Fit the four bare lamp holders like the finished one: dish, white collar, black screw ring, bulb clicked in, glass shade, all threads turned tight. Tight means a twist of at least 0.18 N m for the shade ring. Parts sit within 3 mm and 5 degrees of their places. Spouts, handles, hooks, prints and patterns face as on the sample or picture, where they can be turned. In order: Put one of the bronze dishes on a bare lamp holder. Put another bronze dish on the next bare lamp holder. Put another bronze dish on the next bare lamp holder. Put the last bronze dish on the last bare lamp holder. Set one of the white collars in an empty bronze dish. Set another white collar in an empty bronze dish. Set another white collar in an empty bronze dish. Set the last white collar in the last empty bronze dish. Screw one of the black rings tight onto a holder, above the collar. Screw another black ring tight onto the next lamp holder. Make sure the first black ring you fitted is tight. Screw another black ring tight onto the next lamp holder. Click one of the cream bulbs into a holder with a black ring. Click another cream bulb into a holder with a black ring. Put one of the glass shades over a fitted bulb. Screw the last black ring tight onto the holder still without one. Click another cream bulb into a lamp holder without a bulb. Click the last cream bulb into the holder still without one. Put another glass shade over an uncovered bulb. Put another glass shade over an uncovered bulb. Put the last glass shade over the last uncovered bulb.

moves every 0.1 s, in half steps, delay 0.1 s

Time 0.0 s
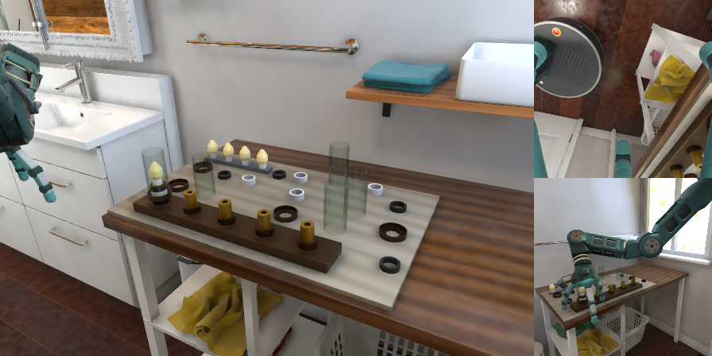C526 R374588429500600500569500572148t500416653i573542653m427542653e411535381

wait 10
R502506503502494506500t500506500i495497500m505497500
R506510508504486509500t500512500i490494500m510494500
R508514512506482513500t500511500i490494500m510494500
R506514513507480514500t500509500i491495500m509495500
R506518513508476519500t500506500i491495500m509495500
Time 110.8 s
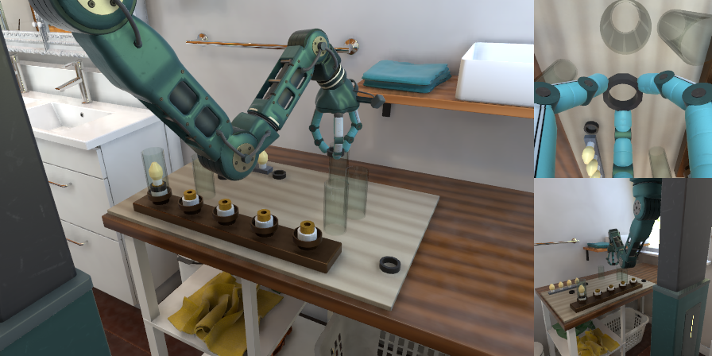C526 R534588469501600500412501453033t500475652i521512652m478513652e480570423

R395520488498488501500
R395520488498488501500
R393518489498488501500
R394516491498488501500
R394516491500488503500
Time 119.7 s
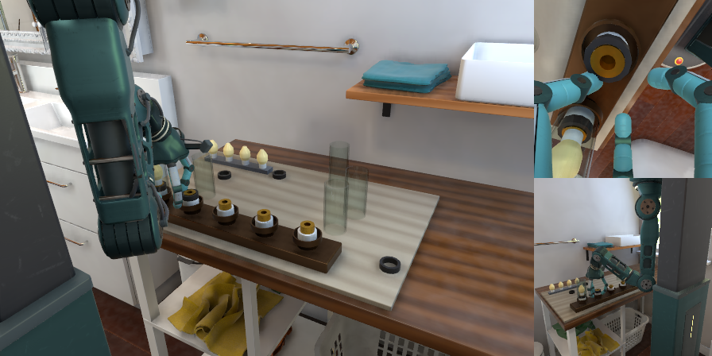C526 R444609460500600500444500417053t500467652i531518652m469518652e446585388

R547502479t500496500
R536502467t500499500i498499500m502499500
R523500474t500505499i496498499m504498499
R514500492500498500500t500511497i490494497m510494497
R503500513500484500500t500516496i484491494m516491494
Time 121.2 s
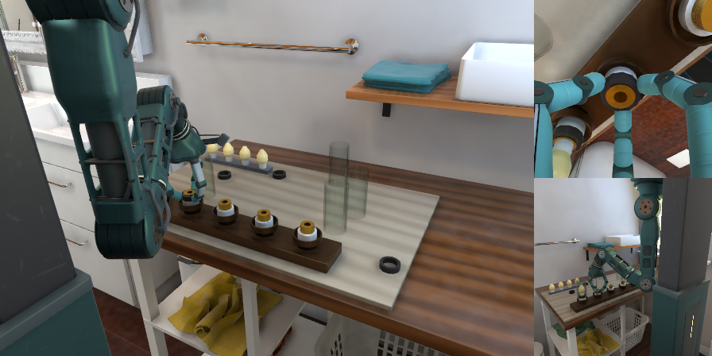C526 R452609461500600500472500404034t500472651i521512650m480512651e446585387

R501500504500564500500i484491493m514494494
R501500504500580500500m514494494
R502502503502582499500i482490491m514494494
R502502503502582499500m514495494
R502500503500578500500m515495494
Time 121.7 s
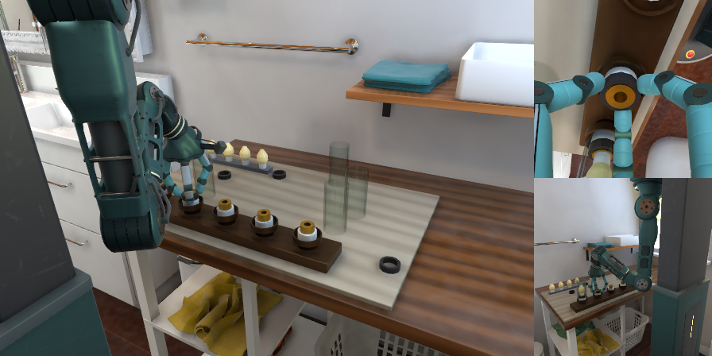C526 R452609461500600500423500436034t500472651i521512650m480512651e445585392

R505500504500550500500m515495494
R504500505502522499500i485491492m516495493
Rm516495493
Rm516495493
Rt500508498i489494495m513496495
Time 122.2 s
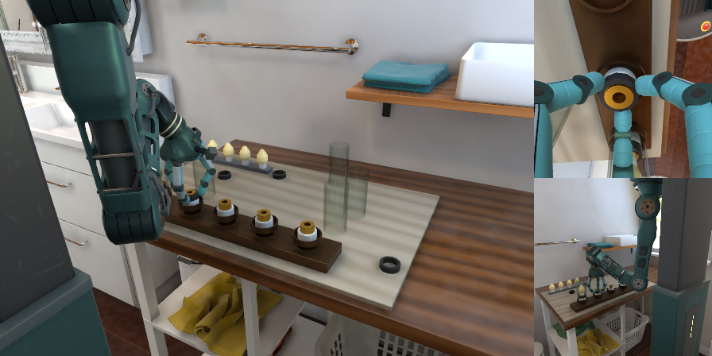C526 R452609461500600500408500460033t500471651i519511650m479512651e444584397

Rt500503499i496498498m504499498
Rt500499500i501500500m499500500
hold
Rt500498500
Rt500499500
Rt500501500
R501498502500500500500t500502500
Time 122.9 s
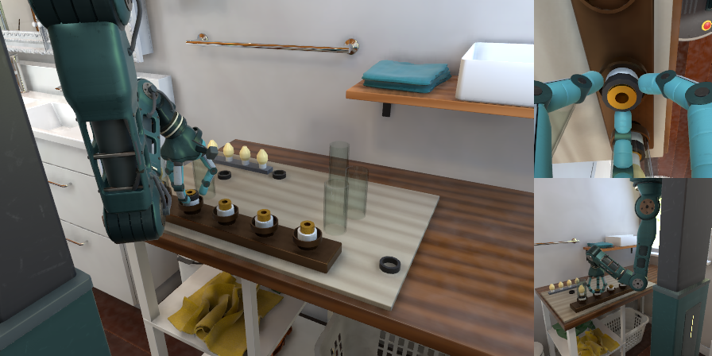C526 R452609461500600500408500461038t500470651i522513651m477513651e444584398

R501486502
R507472502500498500500i497498499
R526464510500492500500
R550464519500488500500t500498500i503502500m496502500
R572466531500488500500t500496501i507504502m494503501
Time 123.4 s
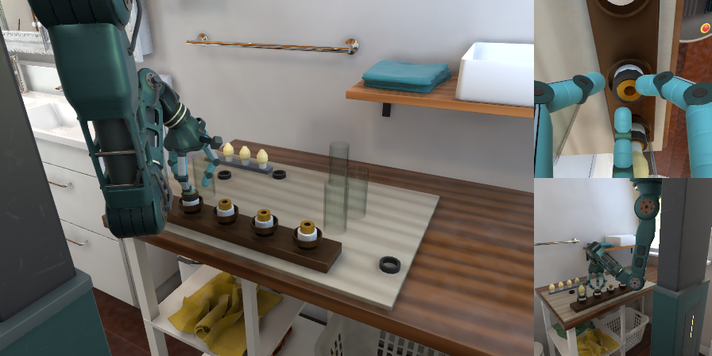C526 R456603463500600501409500457035t500471651i520511650m478513651e444584401

R583468542t500496501i508505502m494503501
R579474550500512500500t500497501
R568478551500528500500i504502501m498501501
R551482549499536498500t500499500
R541488547499538498500t500499500
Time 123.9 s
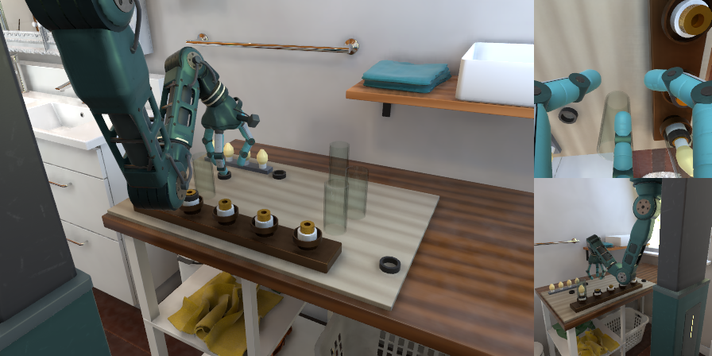C526 R476596475499600500406499466049t500467652i528516652m472516652e450580416

R537492547502538499500
R539496553502538499500
R543500563502536499500
R548502572500536500500
R550504575500536500500
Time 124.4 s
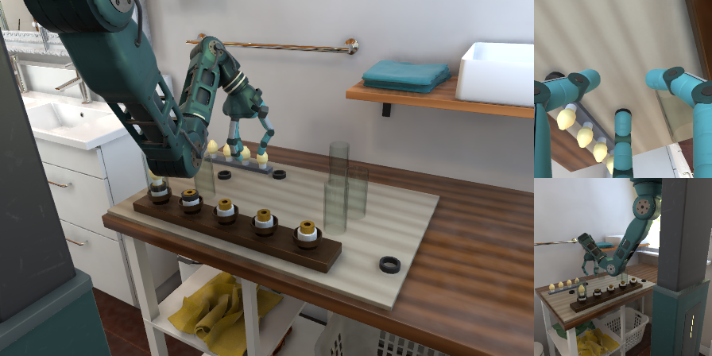C526 R486594489500600500400500500050t500466652i529517652m471517653e455572433

R549504573502538499500
R544504567502538499500
R543502563502536499500
R540502558500530500500
R538502552500524500500
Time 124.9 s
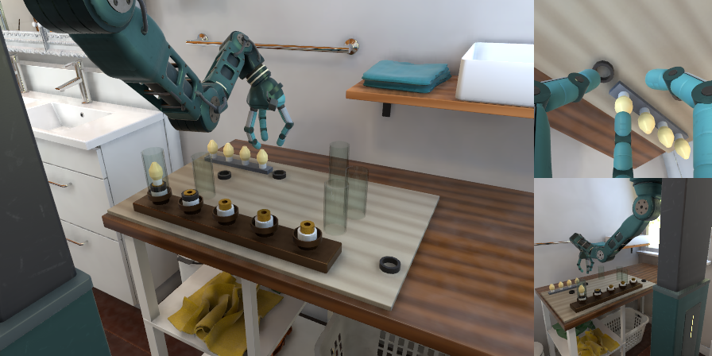C526 R498595506500600500405500531050t500466652i529517652m471517653e463556451

R529502541502516499500
R519502528
R510500513500502500500
hold
hold
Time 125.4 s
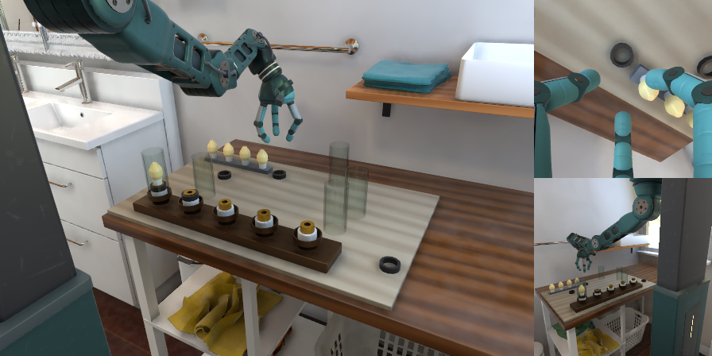C526 R505595516500600500409500543050t500466652i529517652m471517653e469541461

hold
R500504500
R500516500e499518498
R500534500e500536500
R500548500e500546500
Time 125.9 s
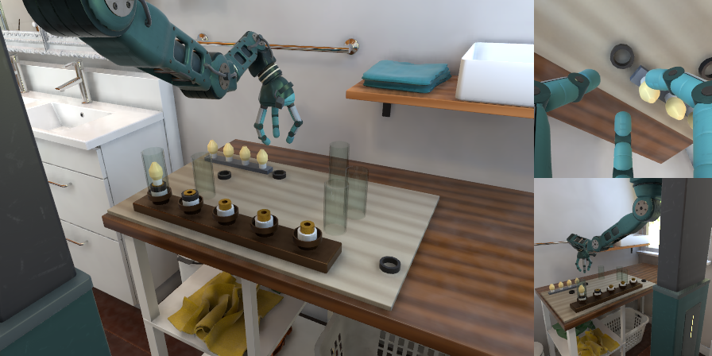C526 R505598516500600500409500542050t500466652i529517652m471517653e469542461

R498554501e500546500
R498554501e499546498
R500548500e499546498
R502542499e500546500
R502534499e500544500
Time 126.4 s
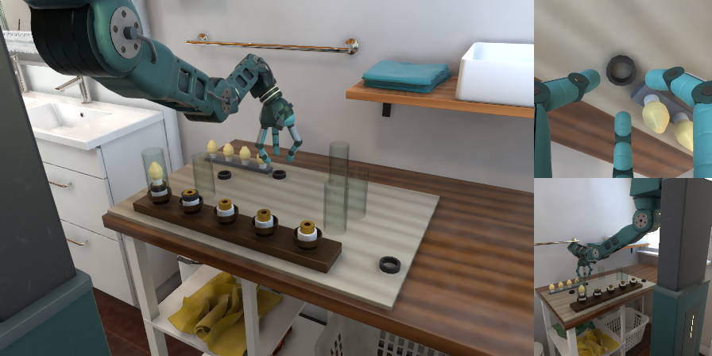C526 R504612516500600500409500542050t500466652i529517652m471517653e468554461

R500522500e500534500
Re500514500
hold
hold
hold
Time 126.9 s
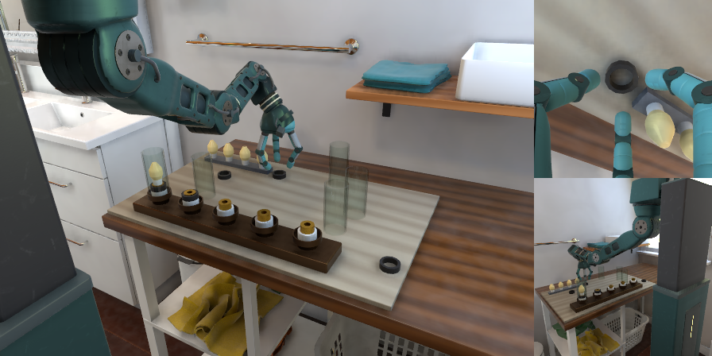C526 R505615516500600500409500543050t500466652i529517652m471517653e469561461

R500500500
R500508500
R502518499
R502528499t500504500i496498500m504498500
R503534500t500503499i495497498m505497498
R501528502t500501500i498499500m502499500
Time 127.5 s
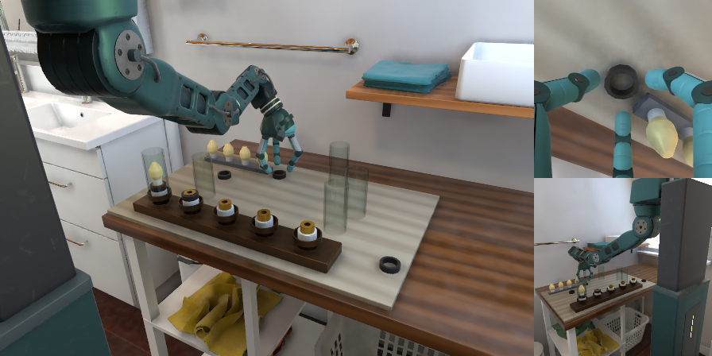C526 R505619516500600500409500543049t500467652i529516652m472516653e469561460

R500518500t500504500i496498500m504498500
R500508500
Rm504498500
Rt500504500i496498500m504498500
Rt500504500i496498500m505497500
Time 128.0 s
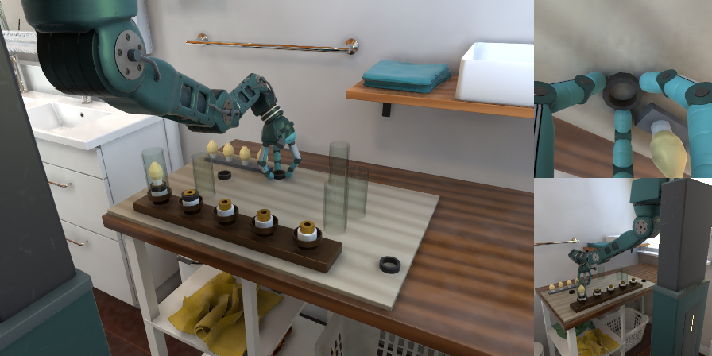C526 R505623516500600500409500542038t500472652i524514652m476514652e469560461

Rt500502499i497499499m503498498
R500498500t500506497i491495496m510494495
R500488500t500511495i485492493m515491492e499488498
R500472500t500513495i484491492m516491492e499472498
R500460500e499462498
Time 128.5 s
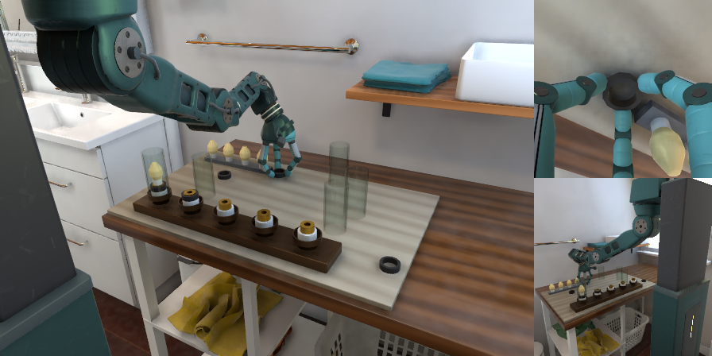C526 R505622516500600500409500542034t500474652i522513652m478512652e469560461

R499450498e499464498
R499452498e499464498
R500458500e499460498
R500464500e500460500
R500462500e500462500
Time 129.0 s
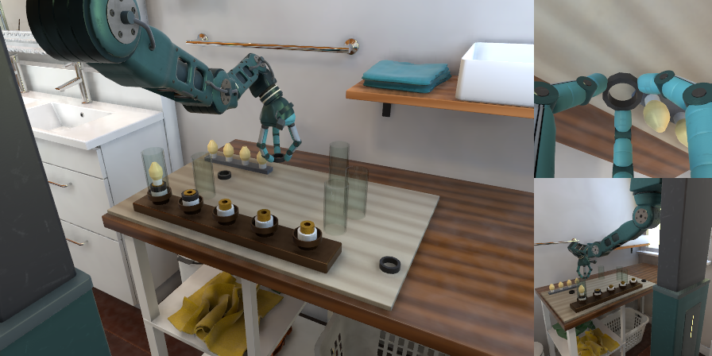C526 R505609516500600500409500542034t500474652i521512652m479512652e469550461

R500464500e500462500
R502462499e500462500
R502462499e500462500
R500462500e499462498
R500464500e500462500
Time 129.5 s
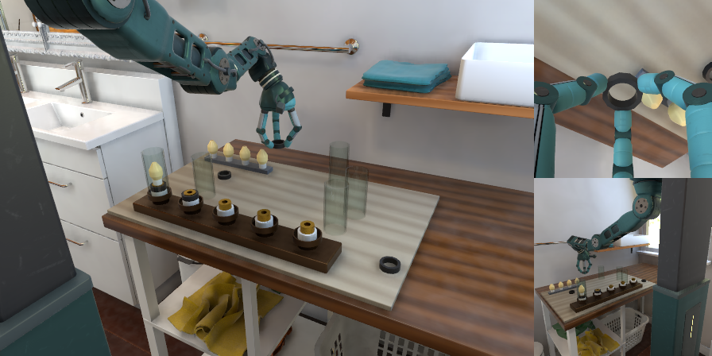C526 R505599516500600500409500543034t500474652i521512652m479512652e469540461

R500464500e500462500
R500466500e500462500
R500474500e500462500
R500486500e500474500
hold
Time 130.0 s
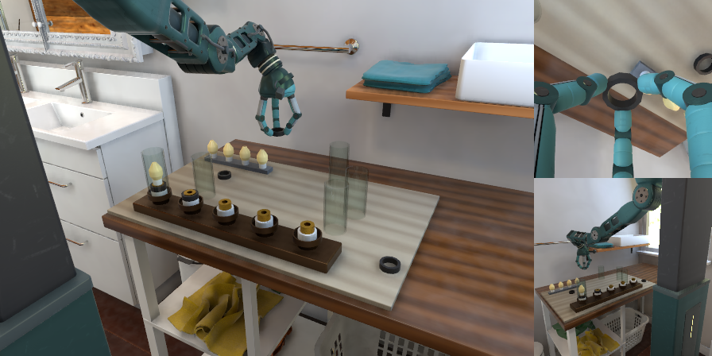C526 R505591516500600500409500542034t500474652i521512652m479512652e469529461

hold
hold
hold
R493500485
R484500467500498500500
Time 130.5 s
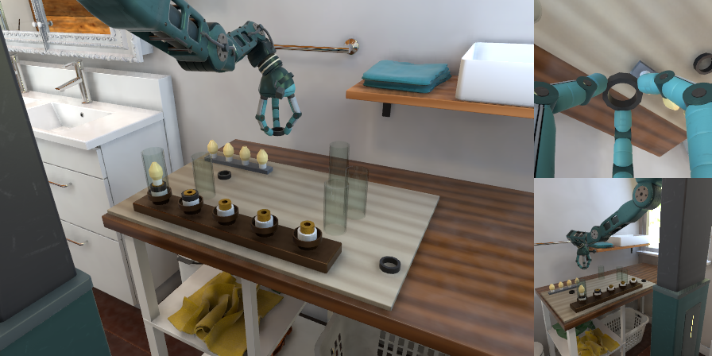C526 R505591516500600500409500542034t500474652i521512652m479512652e469528461

R474502447500492500500
R467500432500488500500
R462502418500480500500
R460502409500472500500
R457504405500468500500
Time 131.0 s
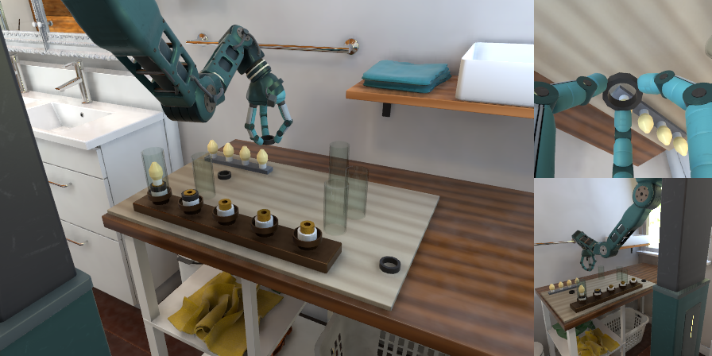C526 R497591499500600501405500532034t500474652i521512652m479512652e463549446

R455506403498466501500
R455506403498474501500
R457506405500484500500
R457508405499488498500
R457512405497488500500
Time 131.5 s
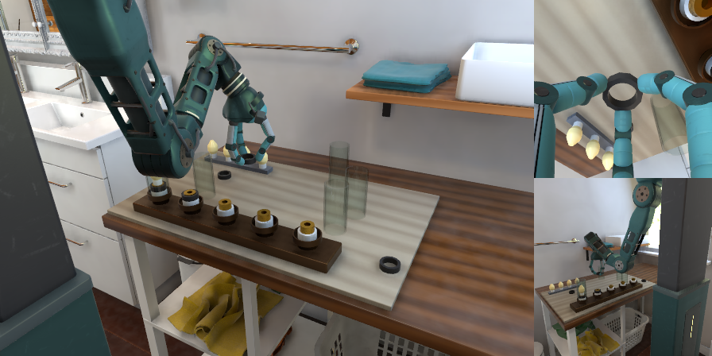C526 R486593475500600501401500510034t500474652i521512652m479512652e454566420

R459516411498482501500
R462520418498472501500
R470526435500468500500
R478528452500472500500
R487530470498482501500
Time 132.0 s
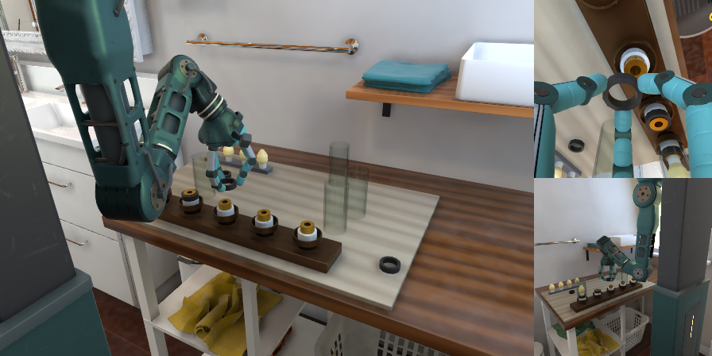C526 R475598451501600500401501487034t500474652i521512652m479512652e447572394

R495530486
R499522498m515491494
hold
hold
hold
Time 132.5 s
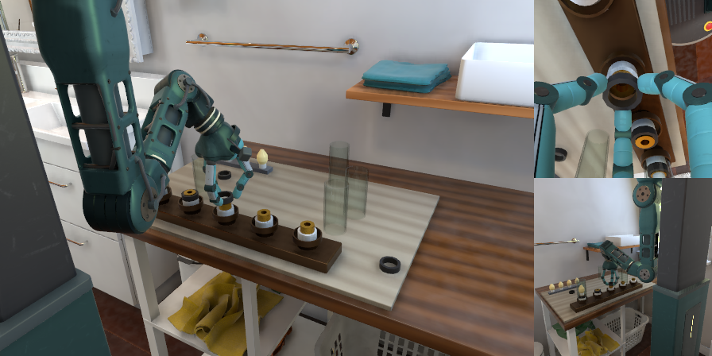C526 R474604449500600500402500482034t500474652i521512652m479512652e445572386

hold
R500502500
R501504502
R500506500500498500500
R500506500
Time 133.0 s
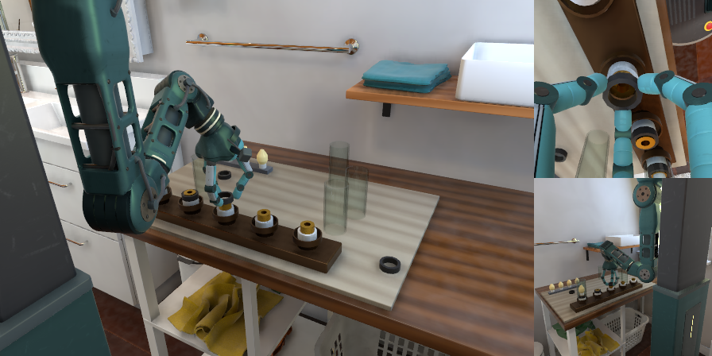C526 R474604449500600500402500482034t500474652i521512652m479512652e445572386

R500508500
R500510500
hold
hold
hold
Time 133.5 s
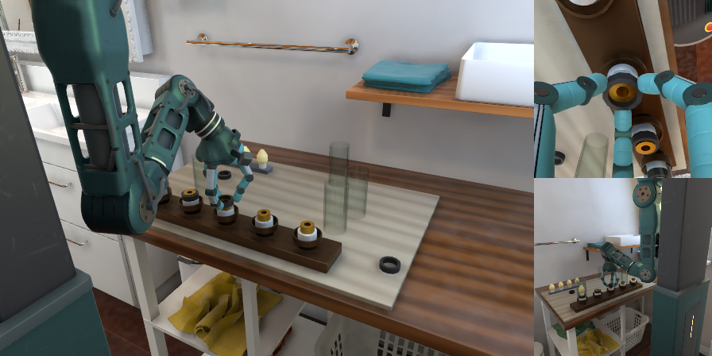C526 R474606449500600500402500481034t500474652i521512652m479512652e445572385

R500502500
R500504500502504499500
R500504500500524500500
R500502500500540500500t500509497i489493495m511493495
R502500499500532500500t500503499i496498499m504498499
R502498499t500499500i501500500m499500500
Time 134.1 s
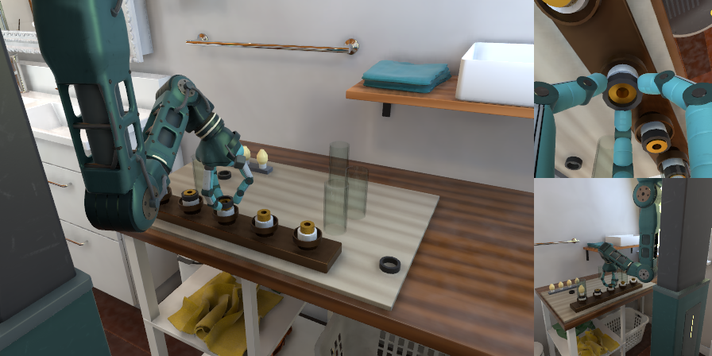C526 R474606449500600500400500496034t500474652i521512652m478512652e445572387

Rt500499500
R500498500t500498500i501501500m499501500
Rt500498500i502501500m498501500
R503500500t500494500i505503500m494503500
R512502506t500493500i507504500m493504499
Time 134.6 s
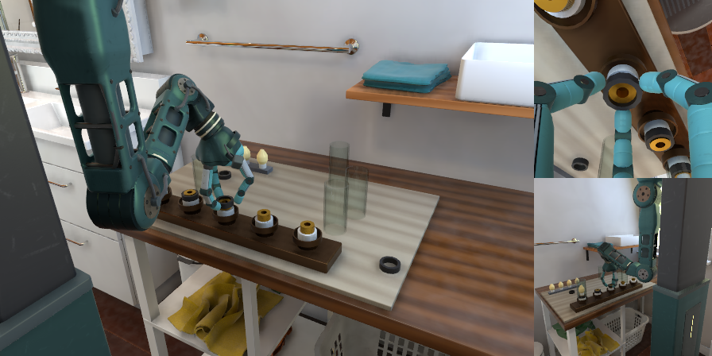C526 R474606449500600500400500502039t500472652i524514652m476514653e445572388

R515504513
R499504528m497502500
R480502543i501501500
R485500552
R503500553
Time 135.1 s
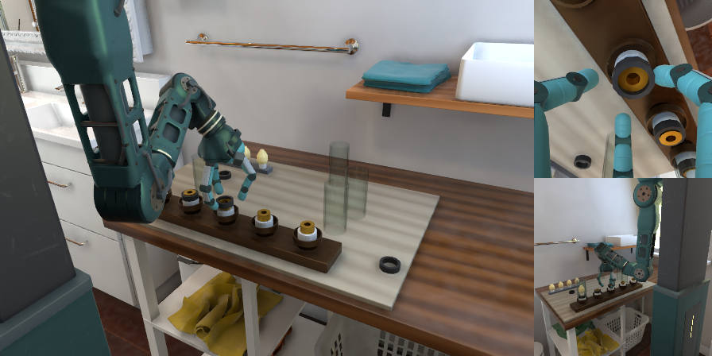C526 R474607455500600500400500502058t500465652i535520653m469518652e446572393

R527500545i493496499
R548500529i490494498
R558502500i489494498
R559502472i493496499
R537502453
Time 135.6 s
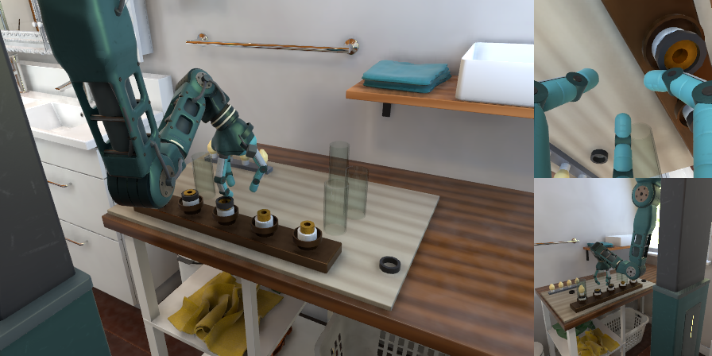C526 R482607462500600500400500503051t500465652i526515651m469518653e449571403

R510502447i502501501
R483502452i504503501
R466502466i506503501
R455502484i508505502
R448502505i509505502
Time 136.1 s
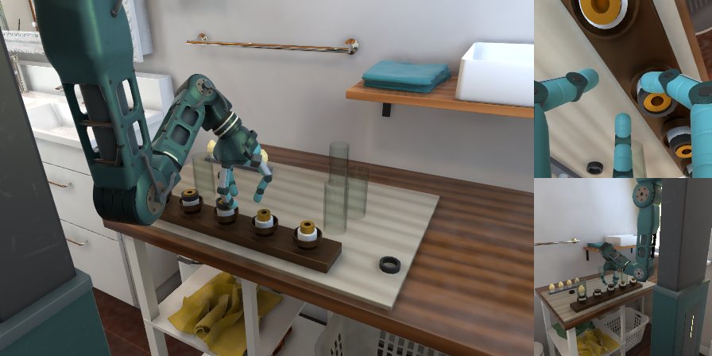C526 R482607450501600500400501502051t500465652i527515651m469518653e447572392

R451502525i505503501
R463502541
R487500548i499499500
R508500547i497498500
R531500537i495497500
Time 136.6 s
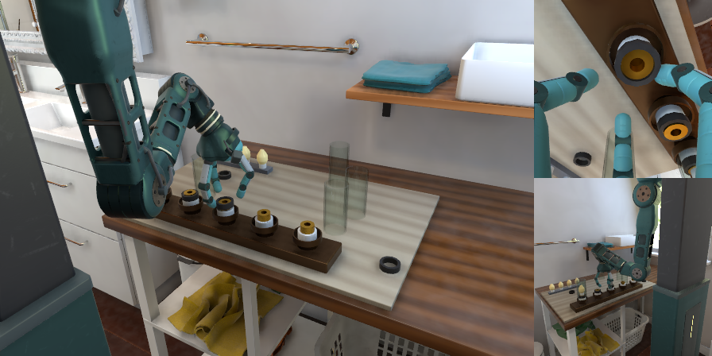C526 R473607458501600500400501502059t500465652i537521653m469518653e447572396

R547500525i493496499
R557500499i491495499
R562502472499498498500i491495498
R541504451
R512504443i502501500
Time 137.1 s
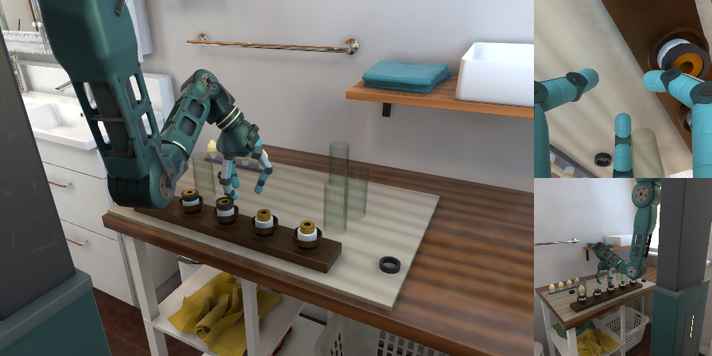C526 R483607462500600500400500503051t500465652i527515652m469518653e449571402

R484502449i503502501
R465502464i505503501
R454502483i506504502
R448502505i508504502
R454502526i503502501
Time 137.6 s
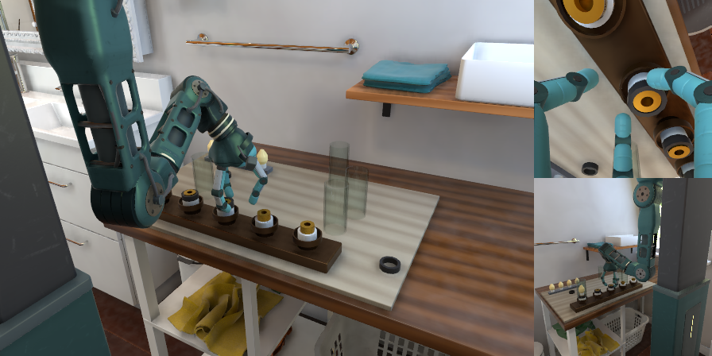C526 R479608450500600500400500502055t500465652i532518652m469518653e446572391

R465502540
R487500548
R508500547i497498499
R531500537i495497499
R547500525i493496499
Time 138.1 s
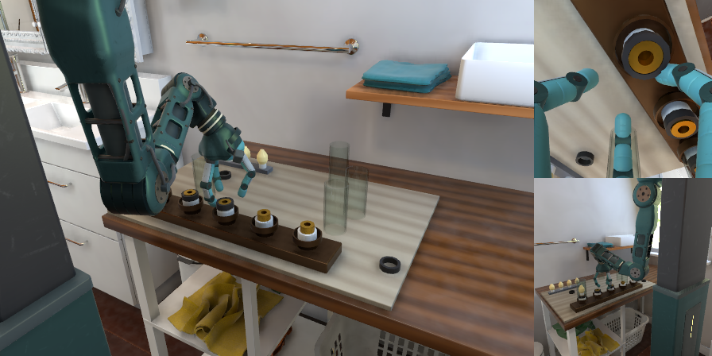C526 R474608461500600500400500502060t500465652i538522653m469518653e447572398

R558500500i491495498
R559502472i495497499
R538502451
R512502443i502501501
R484502449i504502501
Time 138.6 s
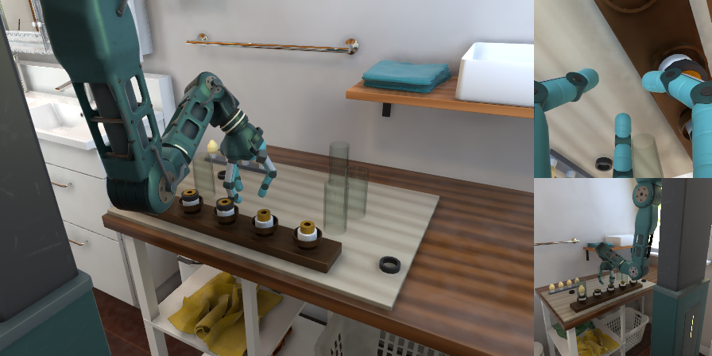C526 R485608459499600500400499503051t500465652i526515651m469518653e449572400

R467502465i505503502
R475502481i505503502
R486502495i506503502
Ri504502501
hold
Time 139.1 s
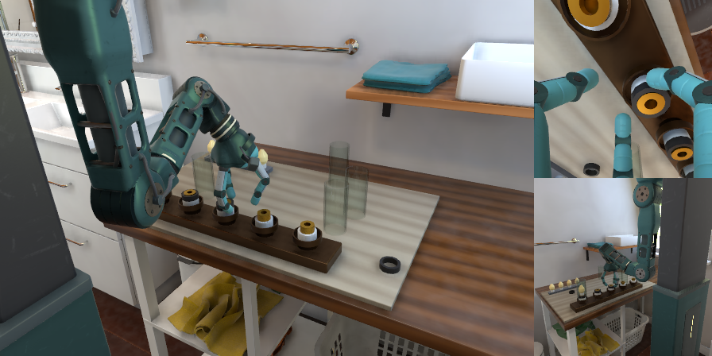C526 R481608450500600500400500502054t500465652i530518653m469518653e446572391

Ri503501500
R498500501
hold
R496500501
R479500506i499500500
R463502511
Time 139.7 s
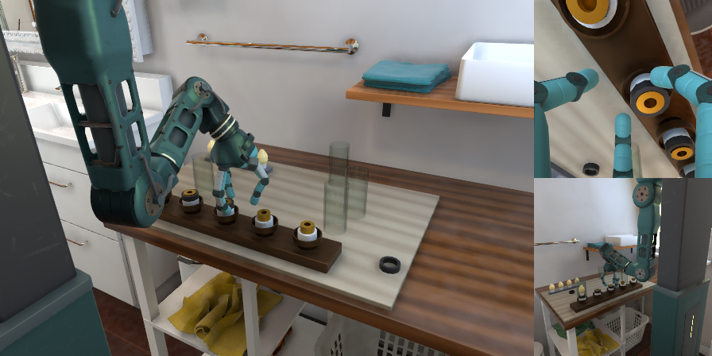C526 R481608451500600500400500502056t500465652i533519653m469518653e446572391

R460502523i497498500
R470500536i496498499
R490500546i495497499
R510500548i494497499
R532500541i493496498
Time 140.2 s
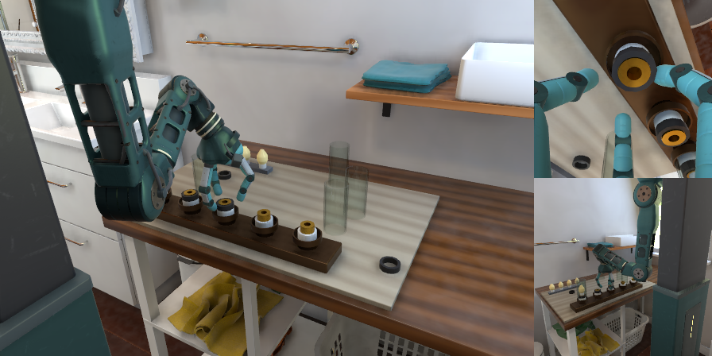C526 R473609457500600500400500502058t500465652i536521653m469518653e447572396

R552500525i491495498
R560500496i491495498
R554500468
R532502450
R510500447t500502501i502501502m503499500
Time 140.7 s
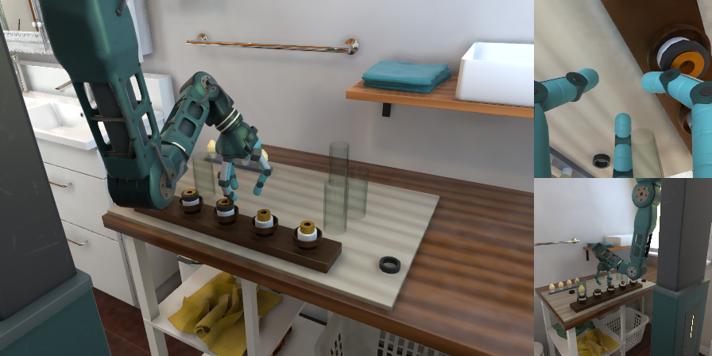C526 R484608461500600500400500503050t500465652i525514650m469518653e449571401

R501492462t500502500i500500501m504498499
R500484480499498498500t500507498i494496498m510494497
R493478491500484500500t500501500i503501501m501500500
R481478492500468500500
R465486487500460500500
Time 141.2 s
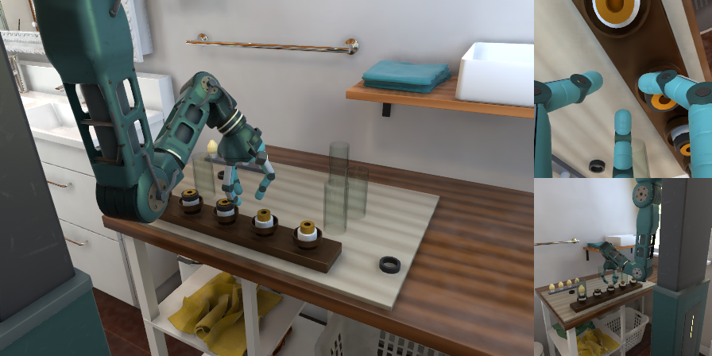C526 R485606452500600500400500500041t500469651i523513651m475514651e447572394

R454496483500460500500
R458508485500460500500
R470520490500460500500
R485526497500462500500
R497524500500460500500
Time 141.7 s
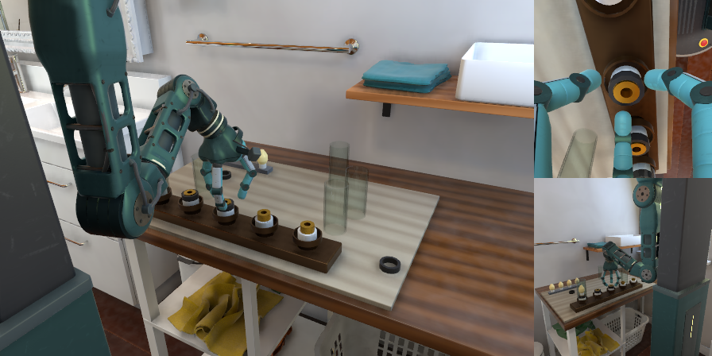C526 R475606449500600500408500461048t500467652i528516653m472516652e444572382

R502514499501454502500
R500504500501450502500t500503500i498499500m502499500
R500498500502448499500t500504499i495497498m505497499
R500498500500450500500t500502500i498499500m502499500
R500500500500468500500t500505500i496498500m504498500
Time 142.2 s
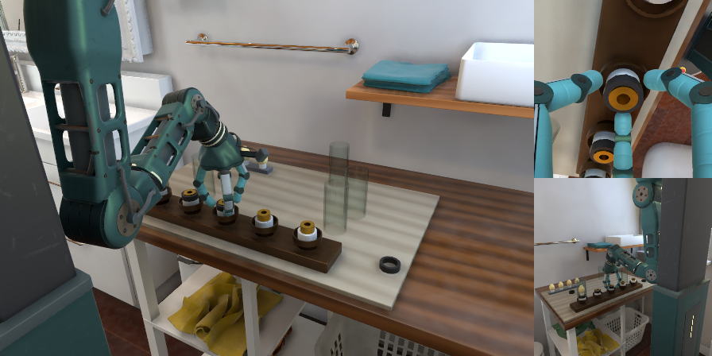C526 R474609449500600500432500426045t500470652i527515652m473515652e441571377

R501502502500488500500m503498501
Rt500505500i496498500m504498500
R502500499500506500500t500505500i496498500m501499500
R500500497500532500500t500502499i497498499m504498498
R499500498500560500500t500508497i490494496m511493496
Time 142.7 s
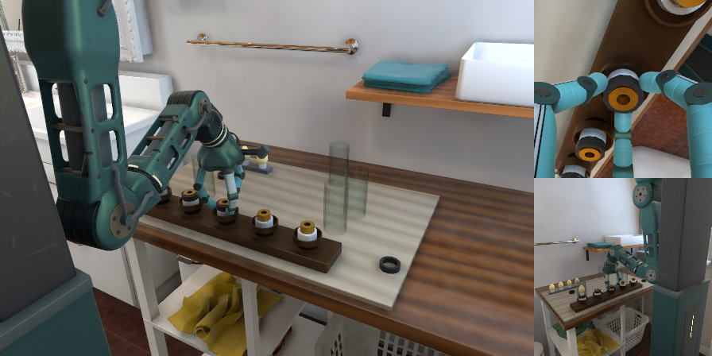C526 R474609449500600500443500418036t500474653i523513653m476514653e440571376

R500500500500576500500t500511495i487493494m515491493
R500500500500580500500m514492494
R500500500500580500500t500513495i486492493m515491493
R500498500500578500500t500514494i485491492m517490492
R500498500500578500500t500515493i483490491m519489491
